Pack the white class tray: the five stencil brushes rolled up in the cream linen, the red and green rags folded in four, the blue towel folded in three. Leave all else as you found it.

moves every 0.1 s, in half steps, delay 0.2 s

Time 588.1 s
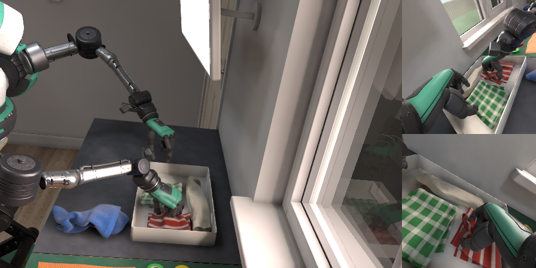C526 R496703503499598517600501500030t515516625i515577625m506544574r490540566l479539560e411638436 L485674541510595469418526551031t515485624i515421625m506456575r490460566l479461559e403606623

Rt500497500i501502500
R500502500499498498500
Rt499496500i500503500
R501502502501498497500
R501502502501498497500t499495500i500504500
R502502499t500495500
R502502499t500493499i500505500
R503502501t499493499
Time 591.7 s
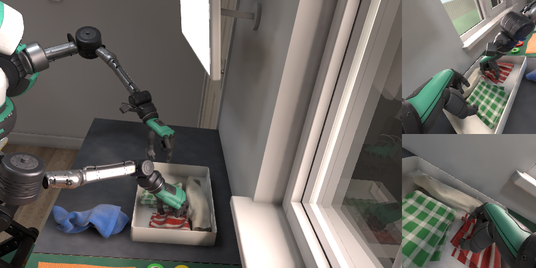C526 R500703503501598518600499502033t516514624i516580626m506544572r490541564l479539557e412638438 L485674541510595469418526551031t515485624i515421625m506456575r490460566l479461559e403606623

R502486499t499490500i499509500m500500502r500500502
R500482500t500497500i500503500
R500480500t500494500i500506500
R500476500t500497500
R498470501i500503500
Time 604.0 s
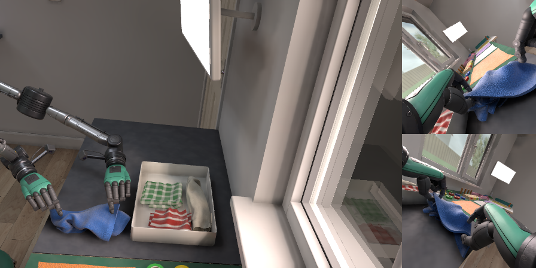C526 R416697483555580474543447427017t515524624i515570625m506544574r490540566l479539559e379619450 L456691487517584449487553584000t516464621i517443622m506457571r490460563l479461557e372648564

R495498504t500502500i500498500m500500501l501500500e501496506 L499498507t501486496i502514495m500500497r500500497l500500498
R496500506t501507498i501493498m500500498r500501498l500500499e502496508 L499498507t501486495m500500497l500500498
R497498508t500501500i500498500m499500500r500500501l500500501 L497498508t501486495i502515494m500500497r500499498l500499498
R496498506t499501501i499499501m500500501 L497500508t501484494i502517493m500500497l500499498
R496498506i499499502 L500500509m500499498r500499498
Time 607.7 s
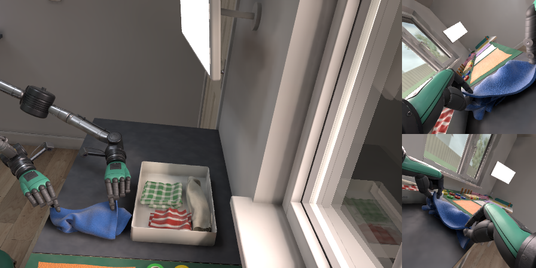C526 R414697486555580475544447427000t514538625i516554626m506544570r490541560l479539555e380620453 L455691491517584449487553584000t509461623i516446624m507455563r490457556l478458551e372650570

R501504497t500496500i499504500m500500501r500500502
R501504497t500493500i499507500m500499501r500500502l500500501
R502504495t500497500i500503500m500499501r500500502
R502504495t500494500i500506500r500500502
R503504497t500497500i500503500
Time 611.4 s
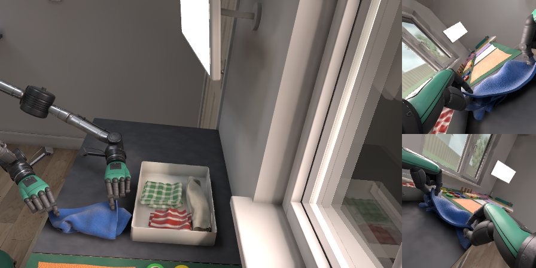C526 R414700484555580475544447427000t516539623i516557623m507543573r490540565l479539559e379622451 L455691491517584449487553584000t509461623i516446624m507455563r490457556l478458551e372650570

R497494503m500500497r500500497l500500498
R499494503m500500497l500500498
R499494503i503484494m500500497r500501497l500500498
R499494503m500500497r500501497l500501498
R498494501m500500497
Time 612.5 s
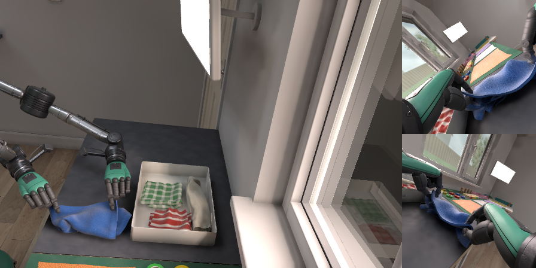C526 R413698485555580475544447427000t517539623i520556624m507545563r490543556l478542551e379621451 L455691491517584449487553584000t509461623i516446624m507455563r490457556l478458551e372650570

Rr500501500
hold
hold
hold
hold
hold
hold
hold
hold
hold
hold
hold
hold
hold
hold
hold
hold
hold
hold
hold
Ri500483492
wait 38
R500488500 L500490500
R500476500503498501500 L501482502502500499500
R500470500 L502476504
R500468500503496501500 L501472502503500501500
R502464499 L502470504
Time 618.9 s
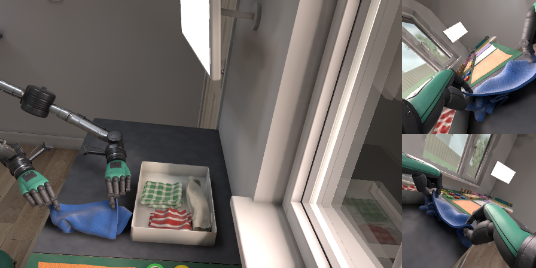C526 R413695485555580475544447427000t515540623i519556624m507545563r490543556l478542551e379620450 L455690491517585450487553584000t509461623i516446624m507455563r490457556l478458551e372649572

R502462499501496502500 L502468504503498501500e507480515
R502460499501496502500 L502468504e505478515
R502460499503496501500 L502466504503498501500e506480513
R501460497503496501500 L502466505504498500500e506480513
R502458499504496500500 L502464504504498500500
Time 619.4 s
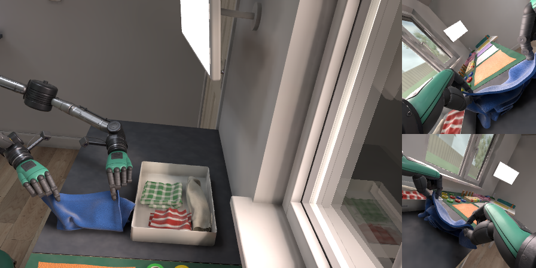C526 R414686485554581479547449428000t515540623i519556624m507545563r490543556l478542551e377613445 L456682492517586452486551585000t509461623i516446624m507455563r490457556l478458551e374645575

R502456499505496502500e485470476 L502462504504496500500
R501456497505496502500e483468477 L502460505505496502500
R503454497505494502500e480468472 L502456505505496502500
R505452498507494501500e477472469 L502454505507496501500e499476503
R505452496507494501500e477474469 L500456504508494503500e505468511
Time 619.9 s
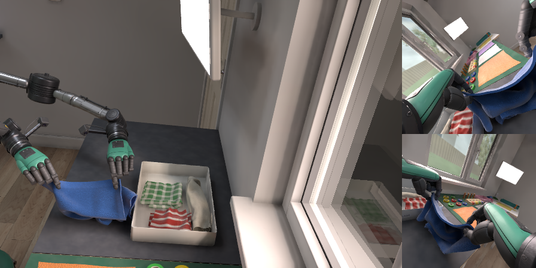C526 R414675485554583484551453428000t515540623i519555624m507545563r490543556l478542551e373605439 L456672494518588456483547587000t509461623i516446624m507455563r490457556l478458551e375639579

R503456497508494503500 L502460504506494504500e508464512
R505452498507496501500 L506454508505494502500
R505452498505496502500 L501454506505494502500
R503452497505496502500 L499454507505494502500
R502454499504494500500e477482478 L499456507505494502500
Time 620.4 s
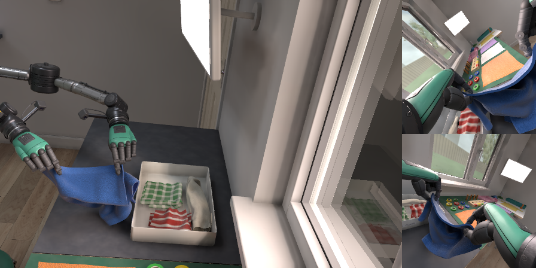C526 R415662484553585493555459427000t515540623i519555624m507545563r490543556l478542551e367598430 L457661495518591462477541588000t509462623i517447624m507455563r490457556l478458551e376630581

R504456498504494500500e477484480 L502458508505494502500
R505456498504494500500e475482479 L502456508503494503500
R505454498504496500500e477486480 L500454509503492503500
R504454498504496500500e478488481 L499454512503492503500
R504452498504494500500e478492481 L499452512503492501500
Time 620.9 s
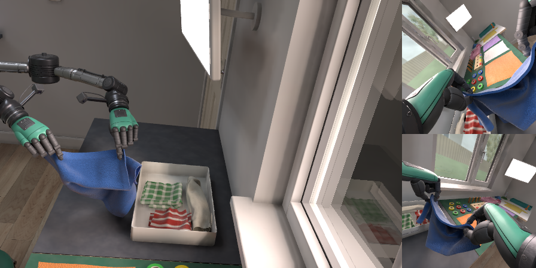C526 R417650484552585499559463428000t515540623i519555624m507545563r490543556l478542551e360594423 L457649497518593467471537589000t509462623i517447624m507455563r490457556l478458551e376622582

R504452498502494499500 L499454512503492501500
R504454498502494499500 L501454511502492504500
R504456498504496500500 L501454511502492504500
R504458498504496500500 L499456512501490502500
R504458498502494499500 L499458512503490501500
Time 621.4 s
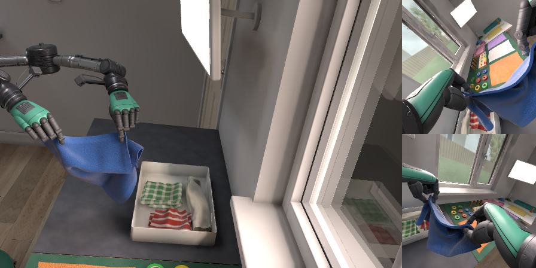C526 R418638484552586505563466430000t515540623i519555624m507545563r490543556l478542551e355592419 L457637501518594471464534587000t509462623i517447624m507455563r490457556l478458551e375614583

R504462498502496499500e483490492 L499462512501492502500
R504464498502496499500 L499464507501494502500
R502470499503496501500 L499470507501494502500e495474498
R502474499 L500472504501496502500e495476494
R500486500 L500484504
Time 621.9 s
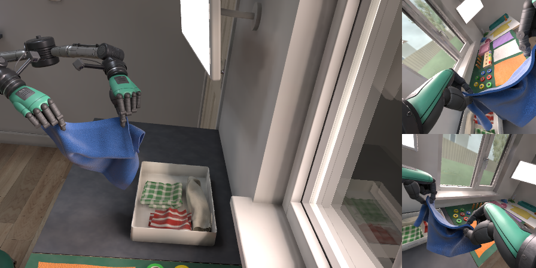C526 R419628484551585509566468432000t515539623i519555624m507545563r490543556l478542551e351590416 L457626504518595474456532584000t509462623i517447624m507455563r490457556l478458551e373608584

R500494500
hold
hold
hold
hold
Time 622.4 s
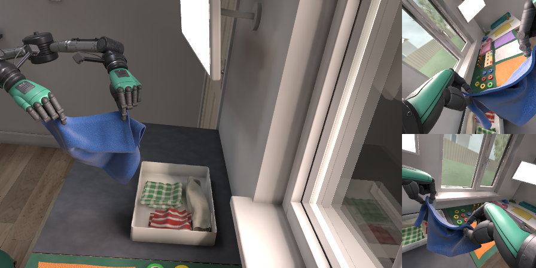C526 R419624484551586511567469432000t515539623i519555624m507545563r490543556l478542551e350589415 L457623504518595474454531583000t509462623i517447624m507455563r490457556l478458551e373605584

hold
hold
hold
hold
hold
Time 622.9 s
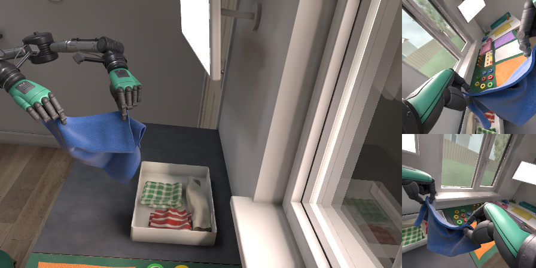C526 R419624484551586511567469432000t515539623i519555624m507545563r490543556l478542551e350589415 L457623504518595474454531583000t509462623i517447624m507455563r490457556l478458551e373605584

hold
hold
hold
R497520499 L498518495500502500500
R494540496497502499500 L497538488499504498500
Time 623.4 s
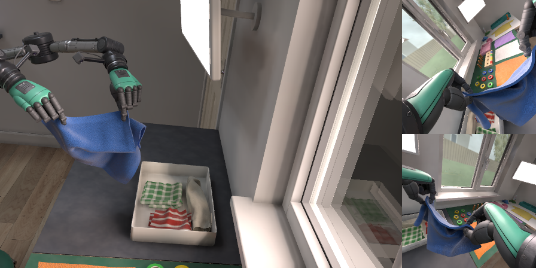C526 R419624484551586511567469432000t515539623i519555624m507545563r490543556l478542551e350589415 L457623504518595474454531583000t509462623i517447624m507455563r490457556l478458551e373605584

R493554494497504499500 L497554484499506498500
R492560493497506499500 L498558481498508496500
R492564493497506499500e516512506 L496564477497508497500
R490566493496506500500e518510510 L495566478497508497500
R490566493496504500500e519514513 L494568481497508497500
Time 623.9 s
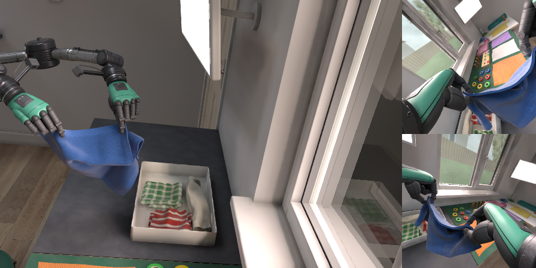C526 R418635483552585508564467431000t515539623i519555624m507545563r490543556l478542551e352593415 L457633501518594473459532585000t509462623i517447624m507455563r490457556l478458551e374611584

R491566495496504500500e523520512 L495568485497508497500
R491562495496504500500e522514514 L497560488497508497500
R490558498495502498500 L496556491497506497500
R491550504495502498500 L495550498495504498500
R493546510495502498500 L494546505495504498500
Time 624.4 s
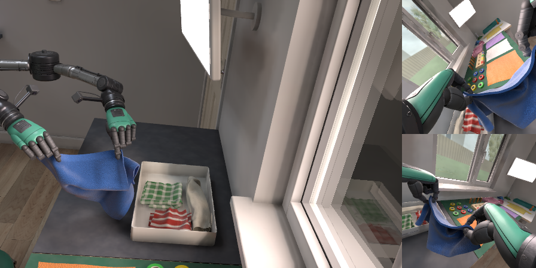C526 R416653480552585502561464430000t515540623i519555624m507545563r490543556l478542551e358596418 L456651496518593468466536587000t509462623i517447624m507455563r490457556l478458551e375622584

R493544514495502498500 L495544513495504498500e495528518
R494544520495500498500 L495544518494502496500
R492542526495500498500 L494542520494502496500
R491540528495502498500e535518552 L493540523492504497500
R494538529494502496500e535514557 L494536525492504497500
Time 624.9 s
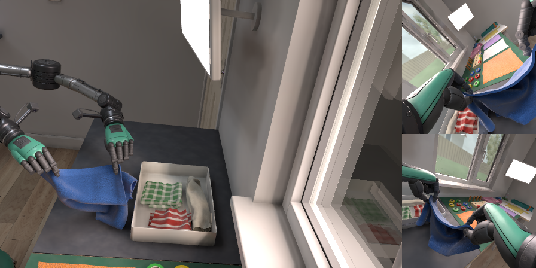C526 R414667484555584496559458431000t515540623i519555624m507545563r490543556l478542551e368602428 L454665498520591463470542586000t509462623i517447624m507455563r490457556l478458551e374633590

R494536531494500496500 L495536527495502498500
R494534529495500498500 L494534525495502498500
R493530527495500498500 L495530522495500498500i504519491
R494530525495500498500 L495530522495500498500
R494528525497500497500 L496528524495502498500
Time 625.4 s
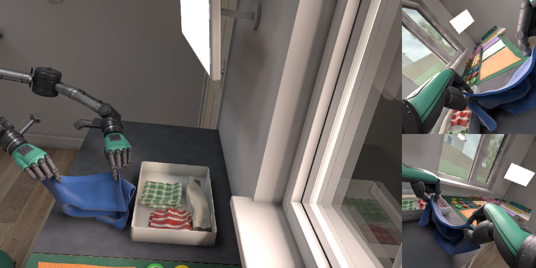C526 R412676491557582492557453433000t515540623i519555624m507545563r490543556l478542551e374606440 L453674504521588457473547584000t509461623i517447624m507455563r490457556l478458551e372640595

R495528527497500497500 L496528526497502497500
R495526527497500497500 L496526526497500497500e487516515
R495524527498500496500 L494526525495500498500
R495524527498500496500 L495524527
R495524527497500497500e508516541 L494524525497500499500
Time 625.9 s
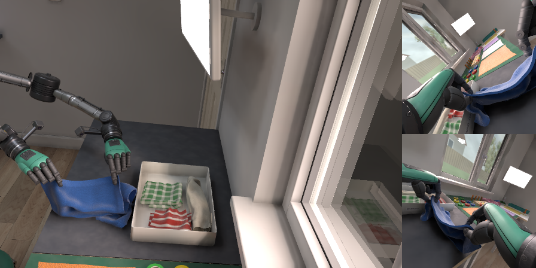C526 R411684498559580488556449435000t515540623i519555624m507545563r490543556l478542551e378613450 L452682510523586454475551582000t509461623i516447624m507455563r490457556l478458551e368647599

R496522526e505506544 L496520524497502499500
R496520524497500499500e502504543 L497518523497502499500
R495518522497500499500e501506537 L497518521497500499500
R496514520e500508533 L498514519497500497500
R496512515499500498500e500508524 L496514515497500499500
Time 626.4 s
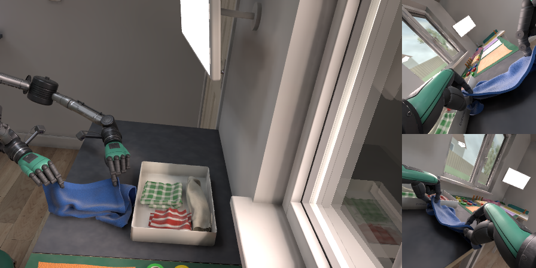C526 R410690505561578486555446436000t515540623i519555624m507545563r490543556l478542551e380617462 L451688517524584451476554581000t509461623i516447624m507455563r490457556l478458551e365652602

R497506508 L500506509
R499502503 L499502503
hold
hold
hold
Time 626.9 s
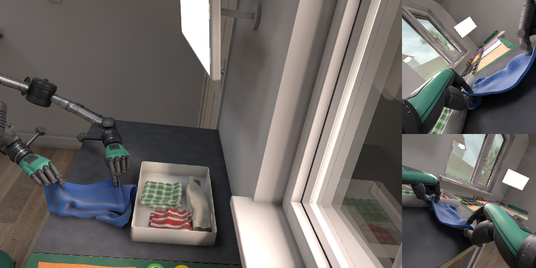C526 R410692508562577485554444437000t515540623i519555624m507545563r490543556l478542551e380619467 L451690520525583449476556579000t509461623i516447624m507455563r490457556l478458551e363654604

L501498497
L502496495t508485495i503514494m500500502r500501502l500501501
L501496493t507496499i501502499m500501507r500502505l501501503
L501496493t506503501i499495501m500500507r500504507l501502507
L501494493t506508501i497491501m499500506r500502507l501502506
L499494494t505505501i498494500m499500505
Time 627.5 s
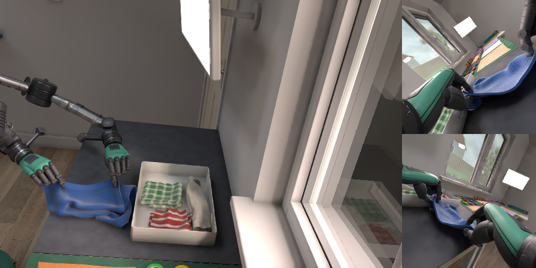C526 R410692508562577485554444437000t515540623i519555624m507545563r490543556l478542551e380619467 L451690519524583449476556580000t510462623i518446625m507456566r490458558l478459552e363654603

L500496496t502506500i499494500m500500502r500500502l500500502
L501498497t500502500i500498500m500500502r500500502
L501498497t499502500i499497500l500500501
Lt499501500i500499500m500501501
L499498498
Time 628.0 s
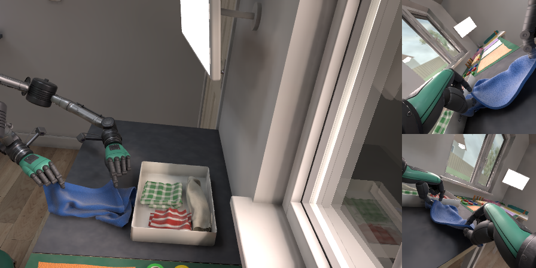C526 R410692508562577485554444437000t515540623i519555624m507545563r490543556l478542551e380619467 L451689518524583450476556580008t516470624i515437625m506456573r490460565l479461559e364654602

hold
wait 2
L498498501502502499500t500502500i500498500
L498498501505504498500t500503500i500497500
L497496499507504497500t500503500i499496500
L497496497509504496500t500502500
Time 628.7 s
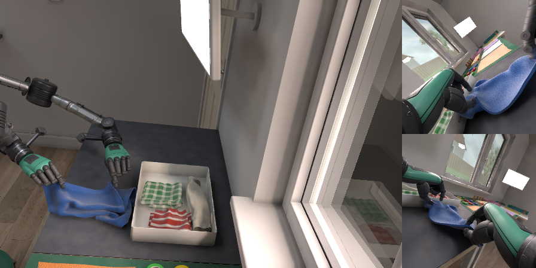C526 R410692508562577485554444437000t515540623i519555624m507545563r490543556l478542551e380619467 L451689518524583450477555580010t515471624i516436625m506456574r490460566l479461560e364654602

L497498497510504498500t500502500i499497500
L497498499510506498500t500503500
L497496499509506496500t500503500i500497500
L495498498511506495500
L495496498511506495500t500503500i500497500
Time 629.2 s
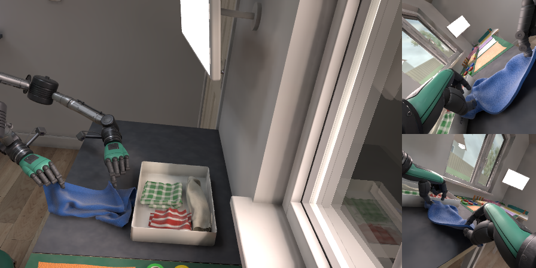C526 R410692508562577485554444437000t515540623i519555624m507545563r490543556l478542551e380619467 L451689518525586456482549585016t515475624i515431625m506456574r490460566l479461560e366651602

L497496499511506495500
L496502500511506495500
L495502498511506495500
L495506498513506494500
L493510499513506494500t500499500i500501500e504486500
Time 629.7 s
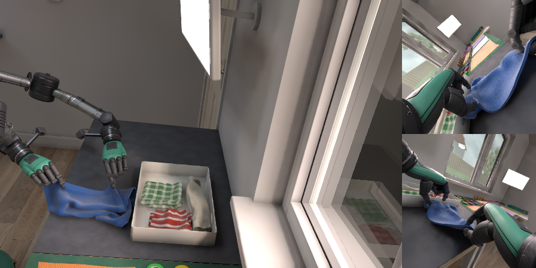C526 R410692508562577485554444437000t515540623i519555624m507545563r490543556l478542551e380619467 L450689518527589463489541591021t515478624i515428625m506457574r490460566l479461560e367648602

L494512501512506492500e504486500
L496510502510506493500
L496510500509506496500
L496508500509504496500
hold
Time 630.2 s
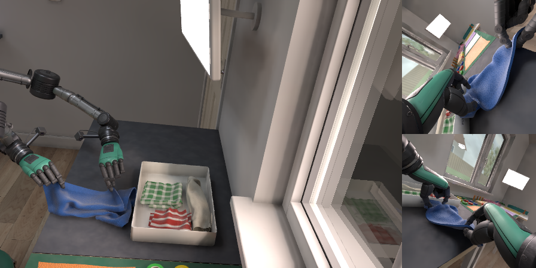C526 R410692508562577485554444437000t515540623i519555624m507545563r490543556l478542551e380619467 L449691518530591471496531595020t515478624i515429625m506457574r490460566l479461560e368645601

hold
hold
L500498504496500502500t500501500i500499500
L502494510493498503500
L505492515493496503500
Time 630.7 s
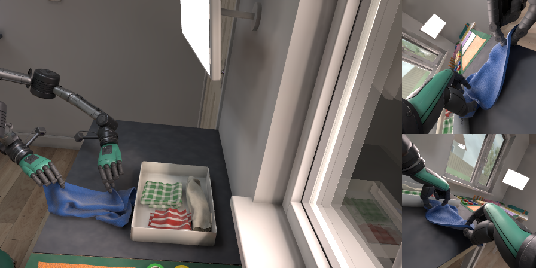C526 R410692508562577485554444437000t515540623i519555624m507545563r490543556l478542551e380619467 L448693518531591474498527596020t515478624i515429625m506457574r490460566l479461560e368644601

L506490517491494504500t500501500i500499500
L505494515489494505500
L505496515488496503500t500502500i500498500
L503500516486496504500i500499500
L503504516485494505500t501502500i500498500
